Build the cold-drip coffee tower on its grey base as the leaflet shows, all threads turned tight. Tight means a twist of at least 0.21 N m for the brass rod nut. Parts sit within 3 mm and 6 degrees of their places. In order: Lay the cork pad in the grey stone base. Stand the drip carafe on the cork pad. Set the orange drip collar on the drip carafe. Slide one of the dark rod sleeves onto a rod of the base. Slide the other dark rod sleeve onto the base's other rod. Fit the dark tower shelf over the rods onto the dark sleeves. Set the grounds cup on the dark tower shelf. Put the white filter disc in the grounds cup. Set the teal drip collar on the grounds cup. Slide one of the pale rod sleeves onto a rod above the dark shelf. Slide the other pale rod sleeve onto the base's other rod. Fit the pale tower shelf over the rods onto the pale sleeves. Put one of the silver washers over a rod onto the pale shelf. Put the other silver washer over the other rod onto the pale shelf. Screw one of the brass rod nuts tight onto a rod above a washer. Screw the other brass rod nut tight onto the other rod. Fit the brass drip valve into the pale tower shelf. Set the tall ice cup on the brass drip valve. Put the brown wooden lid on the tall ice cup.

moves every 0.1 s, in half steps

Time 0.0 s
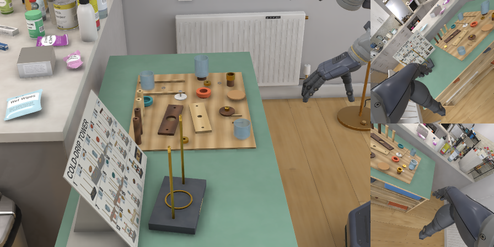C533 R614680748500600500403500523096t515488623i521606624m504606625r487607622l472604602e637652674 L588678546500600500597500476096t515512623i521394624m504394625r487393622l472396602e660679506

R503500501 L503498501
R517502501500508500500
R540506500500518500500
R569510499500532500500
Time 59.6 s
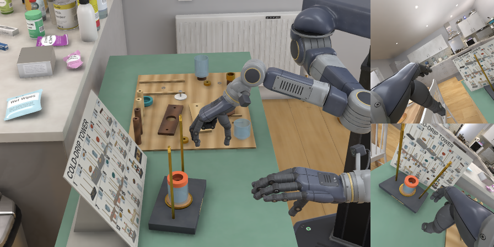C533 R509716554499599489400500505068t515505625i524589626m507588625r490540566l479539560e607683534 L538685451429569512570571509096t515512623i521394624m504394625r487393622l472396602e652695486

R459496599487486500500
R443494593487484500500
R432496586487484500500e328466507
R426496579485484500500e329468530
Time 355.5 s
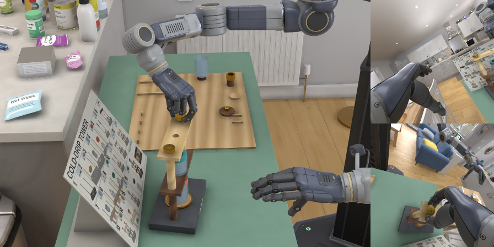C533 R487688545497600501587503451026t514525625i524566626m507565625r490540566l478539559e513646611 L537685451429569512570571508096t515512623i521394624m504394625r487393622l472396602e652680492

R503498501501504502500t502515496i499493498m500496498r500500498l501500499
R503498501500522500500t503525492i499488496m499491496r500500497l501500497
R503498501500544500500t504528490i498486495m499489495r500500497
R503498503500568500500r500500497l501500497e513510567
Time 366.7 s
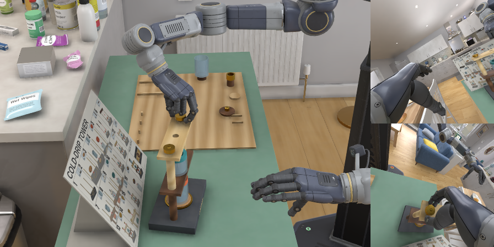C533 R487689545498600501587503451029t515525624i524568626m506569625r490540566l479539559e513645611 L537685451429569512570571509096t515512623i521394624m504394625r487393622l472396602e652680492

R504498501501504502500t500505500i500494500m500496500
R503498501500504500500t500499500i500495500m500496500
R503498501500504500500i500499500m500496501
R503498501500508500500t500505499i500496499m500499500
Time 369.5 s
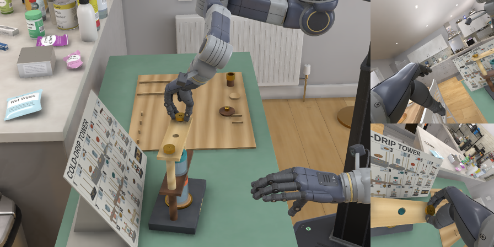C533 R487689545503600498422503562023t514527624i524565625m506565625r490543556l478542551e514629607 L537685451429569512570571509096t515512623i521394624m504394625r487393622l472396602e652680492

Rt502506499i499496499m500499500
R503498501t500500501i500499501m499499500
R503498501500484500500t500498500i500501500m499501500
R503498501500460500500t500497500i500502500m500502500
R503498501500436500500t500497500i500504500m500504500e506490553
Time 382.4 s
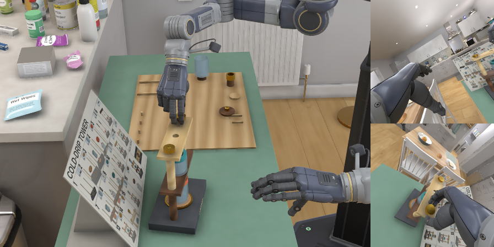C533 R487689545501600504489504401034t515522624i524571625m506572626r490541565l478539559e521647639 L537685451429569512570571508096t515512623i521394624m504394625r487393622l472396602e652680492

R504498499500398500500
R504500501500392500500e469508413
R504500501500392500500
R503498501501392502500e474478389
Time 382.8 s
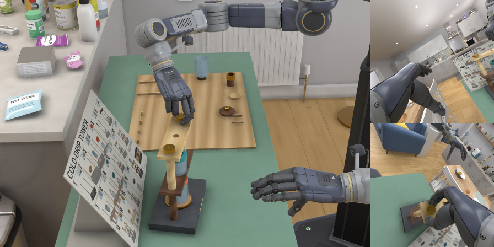C533 R487689545498600503563503422034t515522624i524571625m506572626r490541566l479539559e515649622 L537685451429569512570571508096t515512623i521394624m504394625r487393622l472396602e652680492

R503498501501392502500
R504496501500420500500
R504496501502464499500
hold
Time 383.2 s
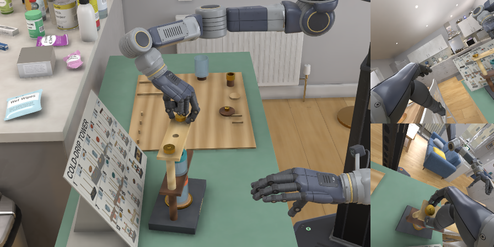C533 R487689545498600500595502468034t515522624i524571625m506572625r490541566l479539559e512645605 L537685450429569512570571509096t515512623i521394624m504394625r487393622l472396602e652680491

hold
hold
hold
R504498499501502502500t500505500i500496500m500495500
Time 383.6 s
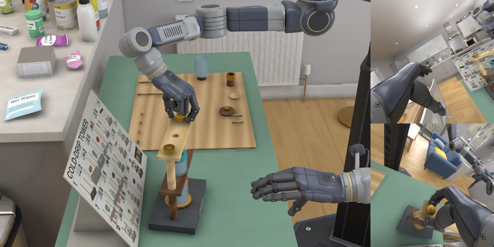C533 R487689545498600501595503468034t515522624i524571625m506572625r490541566l479539559e512645605 L537685451429569512570571508096t515512623i521394624m504394625r487393622l472396602e652680492

R504498501i500491500
R503498503500504500500t500505500i500496501m500494500
Rt500504500i500501500m500494500
R503500501498504501500t501505499i499497499m500497499
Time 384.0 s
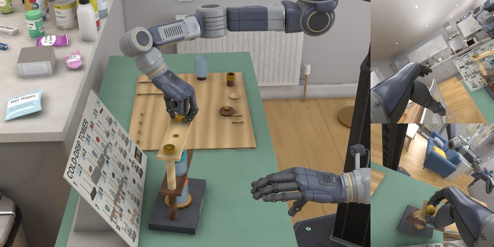C533 R487689545497600501594503466025t514527625i524567626m506566626r490541566l479539559e512645606 L538685451429569512570571508096t515512623i521394624m504394625r487393622l472396602e652680491

R504500501500508500500t502515496i499491498m500493497r500500498l500500498
R503498501500530500500t502516495i499490497m500493496r500500497l501500497e502504527
R503498501501558502500t502518494i499490497m499491496
R503500503501584502500t502519494i498490497r500500497l501501498e512516584
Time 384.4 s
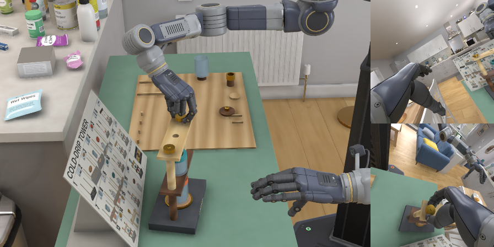C533 R487689545497600502583504445022t515528624i524565625m506566625r490541563l479539557e513647613 L537685451429569512570571509096t515512623i521394624m504394625r487393622l472396602e652680492

R503498503500604500500t503521493i498488497m499489496r500500497l500500498
R503498501498612501500t503524492i498487496m500488495l500500498e526508597
R503498501498612501500t504526490i498486495m500486494r500500497l500500498
R503498501498604501500i497486495m500487495l500501498e529470573
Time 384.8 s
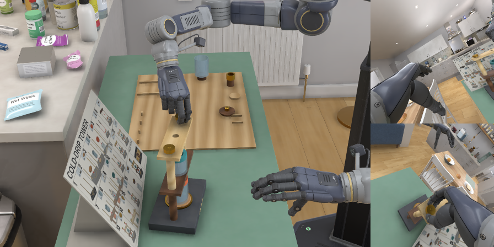C533 R487689545500600504518504402021t515529624i525565625m506565625r491540560l479540554e519648634 L537685451429569512570571508096t515512623i521394624m504394625r487393622l472396602e652680492

R503498501498596501500r499501497l500501498e521446548
R503498501500590500500l500501498
R503498501500584500500e509432508
R503498501500582500500t503524491i498486496m500488495r500501499l500501499e501440491
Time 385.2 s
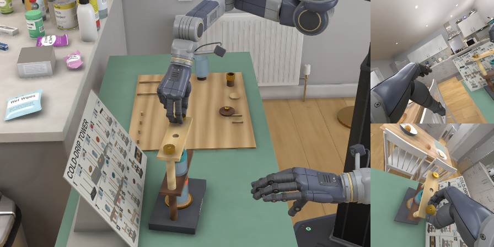C533 R487689545502600503452504413021t515529624i524565625m506565625r490541557l478541552e522635642 L537685451429569512570571509096t515512623i521394624m504394625r487393622l472396602e652680492

R503498501500584500500t502519494i498489497m500491496r500501499l500501499e489492478
R503498501500586500500t501517495m500491497r500501499e476548463
R503498501500592500500t502520493m499490496r500501499e470546442
R501498502500604500500t502522493i498487496m499489496
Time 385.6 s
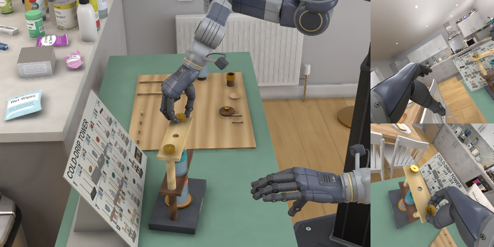C533 R488689545504600501408504460022t515529624i524565625m506565625r490542556l478542551e519639635 L537685451429569512570571508096t515512623i521394624m504394625r487393622l472396602e652680492

R503498501503598501500t502518495i498489497m500491497
R503498503503556501500t501517495i498490497m500492497
R503498503500518500500t501516495i498491497m500493497
Rt502517495
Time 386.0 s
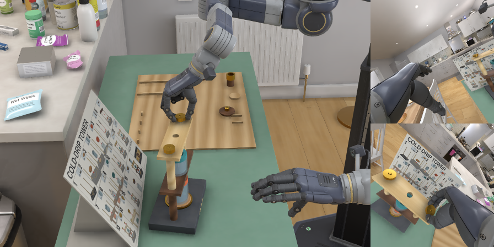C533 R487689545503600500400503505022t514528624i524565625m506565625r490543556l478542551e515638624 L537685450429569512570571509096t515512623i521394624m504394625r487393622l472396602e652680491

Rt503520494i498490497m500491497
Rt503524492i498488496m500489496
Rt503526490i498486495m500488495
R503498503500502500500
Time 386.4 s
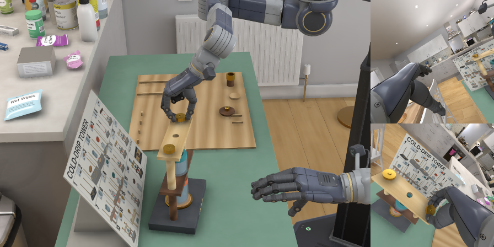C533 R488689545503600500400503505022t515528624i524565625m506565625r490543556l478542551e515638623 L537685451429569512570571509096t515512623i521394624m504394625r487393622l472396602e652680492

R503498503500512500500t503525491
R503498503500524500500e494496475
R503498501500534500500
R503498503502536499500t503524491i497487496m499489495
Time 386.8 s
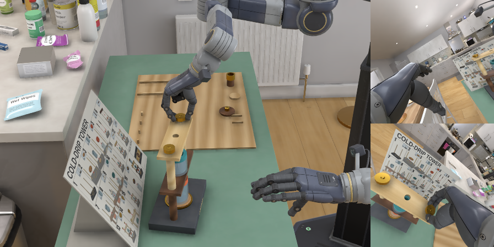C533 R487689545503600499402503521021t515528624i524564625m507565625r490543556l478542551e514638619 L537685451429569512570571509096t515512623i521394624m504394625r487393622l472396602e652680492

R503498503499522498500
hold
R503496503500500500500
hold
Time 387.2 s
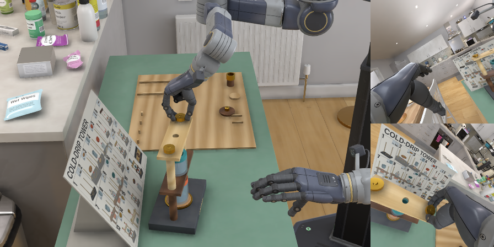C533 R487689545503600498405504530022t515528624i524565625m506565625r490543556l478542551e513638617 L537685451429569512570571508096t515512623i521394624m504394625r487393622l472396602e652680492

hold
R503498503500510500500
R503498503500522500500e497494478
R503500503500534500500e497486463
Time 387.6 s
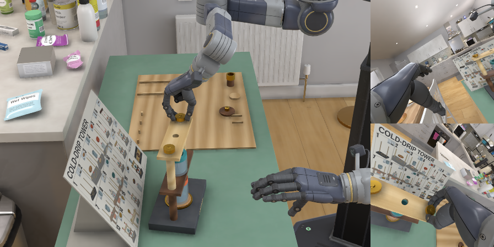C533 R487689545503600498407504538022t515528624i524565625m506565625r490543556l478542551e513638615 L537685451429569512570571509096t515512623i521394624m504394625r487393622l472396602e652680492

R503500503502538499500e498480459
R503498503502524499500
hold
R504498505499502498500
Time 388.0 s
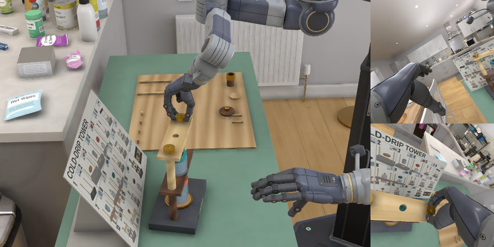C533 R487690545503600498416503553021t514528624i524564625m506565625r490543556l478542551e513635610 L537685451429569512570571509096t515512623i521394624m504394625r487393622l472396602e652680492

hold
R503498503500500500500
hold
Rt503519494i499491497m500492497
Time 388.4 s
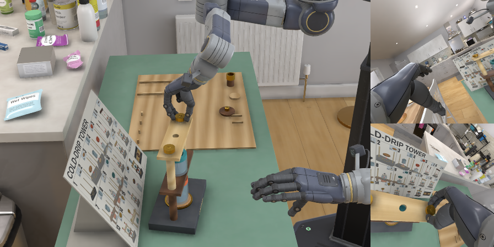C533 R487690545503600498416503554022t514528624i524564625m506565625r490543556l478542551e513635610 L537685451429569512570571509096t515512623i521394624m504394625r487393622l472396602e652680492

Rt501506498i500497499m500497499e501486497
R503498503500494500500t500499500i500501500m500501500e503478501
R503498503500472500500t500498500i499502500m500502500e505472517
R503498503500446500500t500498500i499504500m500503500
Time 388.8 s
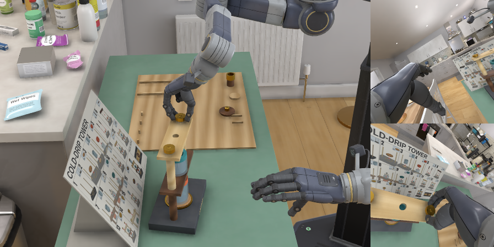C533 R487690545503600499411503546026t515525624i524566625m506566625r490543556l478542551e514631612 L537685451429569512570571509096t515512623i521394624m504394625r487393622l472396602e652680492

R503498501499422498500t500497500i500504500m500504500
R504500501499406498500i500503500
R504500501498400501500t500497500
R504498499498398501500t500499500m500501500r500499502l500499501e526524582
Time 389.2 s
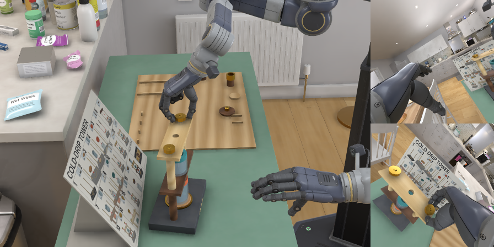C533 R487690546504600501402504483032t514523624i523570625m506570625r490543556l478542551e517633629 L537685451429569512570571508096t515512623i521394624m504394625r487393622l472396602e652680492

R504498499498402501500
R504498499498406501500l500500501
R504498499498410501500r500500501l501500501e515538533 Le498496501
R502498499498414501500r500500501
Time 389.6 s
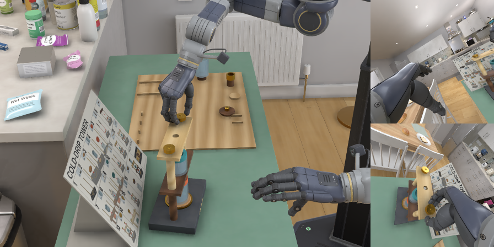C533 R487690545502600504437504422033t514522624i523570625m506570625r490542558l478542552e522640641 L537685451429569512570571508096t515512623i521394624m504394625r487393622l472396602e652680491

R502498499498428501500i500501500r500500501l500500501
R504498499498462501500r500500502l500499502
R504498501498488501500m500501500
Rr500500502l501498503
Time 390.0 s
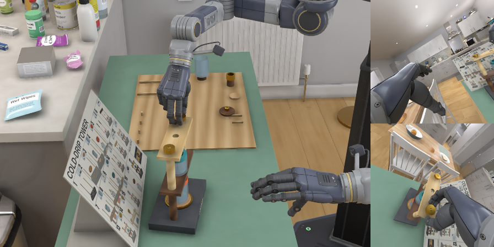C533 R487690545501600503466503406034t514522624i523571625m506571625r490542560l478540554e522646641 L537685451429569512570571509096t515512623i521394624m504394625r487393622l472396602e652680491

Rr500500502l501498503
hold
Rr500500502l500500502
Rr500500502l500500502
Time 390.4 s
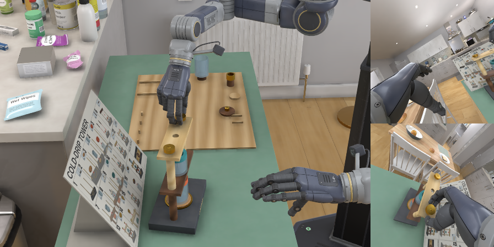C533 R487690545501600503466503406034t514522624i523571625m506571625r490542563l479539558e522646641 L537685451429569512570571509096t515512623i521394624m504394625r487393622l472396602e652680491

hold
Rr500500502l500500502
hold
Rr500499501
Rr500499501
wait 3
R504496501502498499500
hold
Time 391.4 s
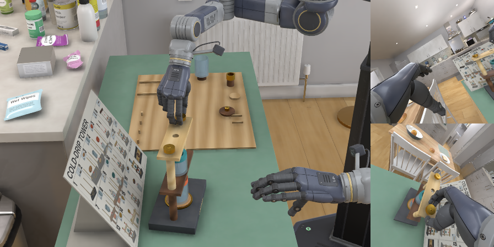C533 R487690545501600503466504406034t514522624i523571625m506571625r490540566l478539560e522646641 L537685451429569512570571508096t515512623i521394624m504394625r487393622l472396602e652680491

R504498499500502500500
hold
R503498501
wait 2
R503500501500502500500t501502500i500499500m500498500
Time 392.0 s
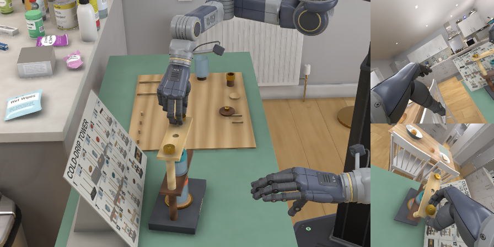C533 R487689545502600503466504406034t514522624i523571625m506571625r490540566l478539560e522645641 L537685451429569512570571508096t515512623i521394624m504394625r487393622l472396602e652680491

Rt501510501i500491501m500490501
R504500501500502500500t501503500i500499500m500499500l501500499
R504498501500504500500t501513497i499494499m500495498r500500498l501501498
R504500501500504500500t502522492i499491496m500491495r500500497l501500497
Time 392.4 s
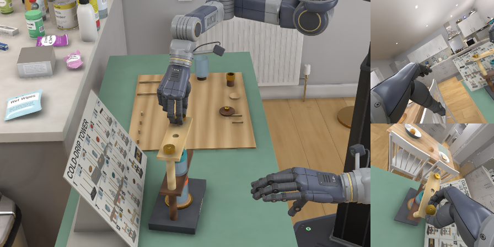C533 R488690545502600503464504407025t515528624i523567625m506568625r490541565l479539559e522645641 L537685451429569512570571509096t515512623i521394624m504394625r487393622l472396602e652680491

R502498499500504500500t503527490i499487496m499487495e497488499
R502498499500514500500r500500497l500500497e498484501
R502496499501524502500t502523492i498489497r500500497
R502496499501534502500t502520494i498490498m500490497l501501498
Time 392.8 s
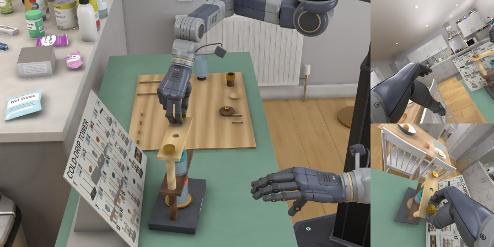C533 R488690545502600503454504411021t514529624i524565624m505566624r490540561l479539555e522643642 L537685451429569512570571508096t515512623i521394624m504394625r487393622l472396602e652680491

R502496499500538500500t503519494i498491498m501491497r500500497l501501498
R502498499498526501500t504522492i498490497m500490496l500501498
Rt506525490i498489496m500488495r500501497l500500498
Rt507527490i498489496m500487495l500500498
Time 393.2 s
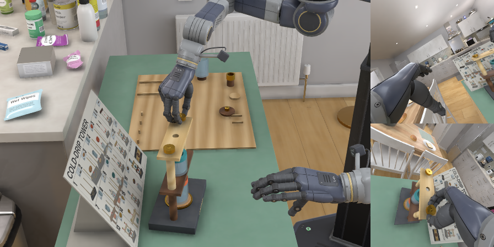C533 R488690545502600502439503421021t512529624i524565625m506566624r491541558l479540553e522640641 L538685451429569512570571508096t515512623i521394624m504394625r487393622l472396602e652680491

Rl500501498
Rt507527490r499501499
hold
R503498501500502500500
R503498501500512500500t508527490r500501499l500501500
R503498501502524499500
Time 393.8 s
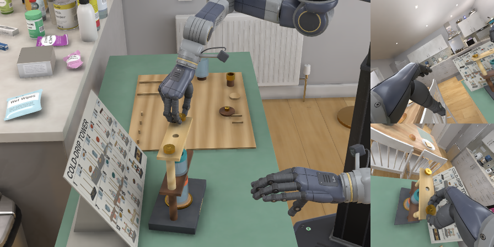C533 R488690545503600502436503423021t513529624i524565625m507566624r490542556l478542551e522640641 L537685451429569512570571509096t515512623i521394624m504394625r487393622l472396602e652680491

R503498501502534499500e492474481
R503498501500536500500
R503498501501524502500
hold
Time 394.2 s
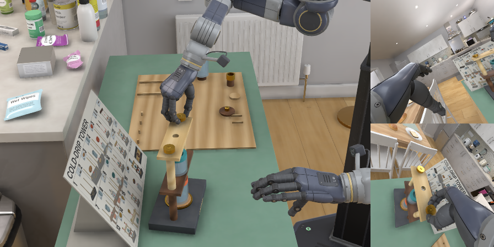C533 R488690545503600502421503439021t513529624i524565625m507566624r490543556l478542551e521636639 L538685451429569512570571509096t515512623i521394624m504394625r487393622l472396602e652680491

R503498501500502500500
hold
Rt509527489i498488496m499487495
hold
R503498501500504500500
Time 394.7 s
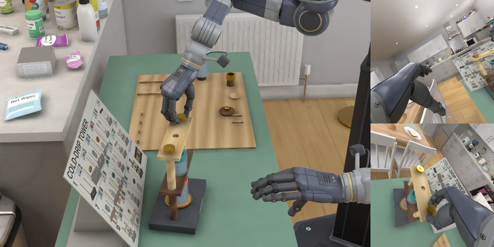C533 R488690545503600502420504440021t514529624i525565625m507566625r490543556l478542551e521636639 L537685451429569512570571508096t515512623i521394624m504394625r487393622l472396602e652680491

R502498499500512500500
R502498499500522500500
R502498499500532500500
R502498499500538500500
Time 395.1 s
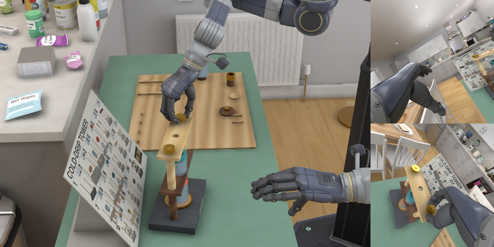C533 R488690545504600501412504452021t515529624i525565625m507566624r490543556l478542551e520635636 L538685451429569512570571508096t515512623i521394624m504394625r487393622l472396602e652680491

R502496499500526500500
hold
R502498499501502502500
Re498492494
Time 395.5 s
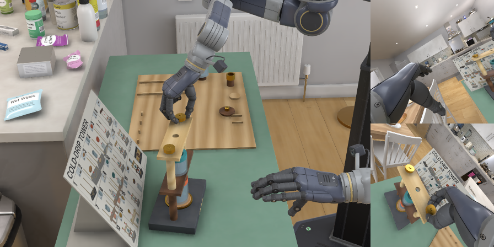C533 R488690545503600501407503462021t515529624i525565625m507565624r490543556l478542551e519634634 L537685451429569512570571508096t515512623i521394624m504394625r487393622l472396602e652680491

hold
R502496499
R502496499500504500500
R502498499500520500500
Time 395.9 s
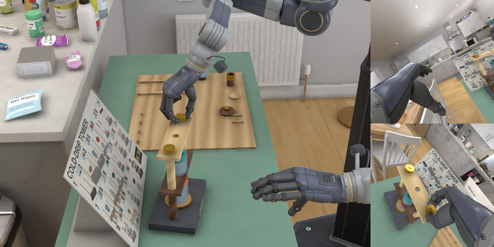C533 R488690545503600501407503463021t516529624i525565625m506565624r490543556l478542551e519633634 L537685451429569512570571508096t515512623i521394624m504394625r487393622l472396602e652680491

R502498499500534500500
R502496499500526500500
hold
hold
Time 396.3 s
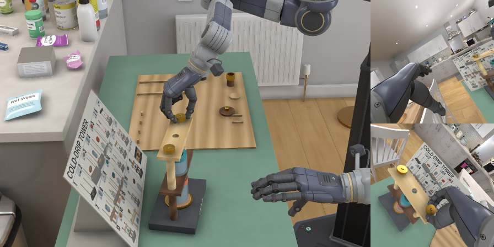C533 R488690545504600500402504479021t515529624i525565625m506565624r490543556l478542551e517632630 L537685451429569512570571509096t515512623i521394624m504394625r487393622l472396602e652680491

R503498501500520500500
R503498501500536500500e490488461
R503496501500528500500
hold
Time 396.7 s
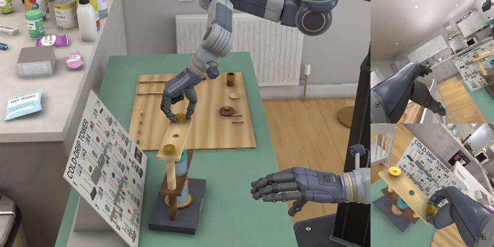C533 R488690545504600500400504495021t515529623i525565625m507566625r490543556l478542551e516631626 L537685451429569512570571509096t515512623i521394624m504394625r487393622l472396602e652680491

hold
hold
R503498501502514499500
R503498501502526499500
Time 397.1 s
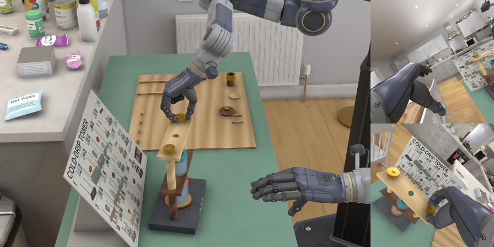C533 R488690545504600500400504500021t514529623i525565625m507566625r490543556l478542551e516631624 L537685451429569512570571508096t515512623i521394624m504394625r487393622l472396602e652680491

R503498501500520500500
Rt511527490i496487496
hold
R501498502500502500500
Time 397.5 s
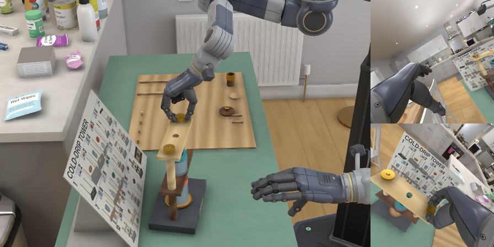C533 R488690545504600499400504508021t515529624i524565625m507566625r490543556l478542551e515631622 L537685451429569512570571509096t515512623i521394624m504394625r487393622l472396602e652680491

hold
R503498501
R503498501500504500500
R503498501500516500500
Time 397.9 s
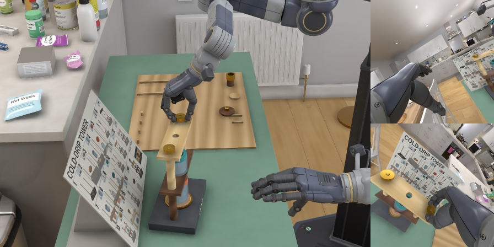C533 R488690545504600499400504509022t516529624i523565625m506565625r490543556l478542551e515631622 L537685451429569512570571509096t515512623i521394624m504394625r487393622l472396602e652680491

R503498501500524500500
R503498501500518500500
hold
Rt500525490i498489496
